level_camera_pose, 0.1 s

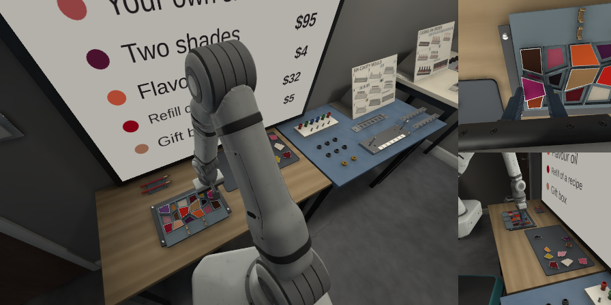R -78 731 427, 0 100 8, -88 4 -48, 34. Base. Camera 774, 0 74 67, 100 0 0
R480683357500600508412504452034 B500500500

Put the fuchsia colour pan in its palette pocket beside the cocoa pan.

R480683357500600508412504453000
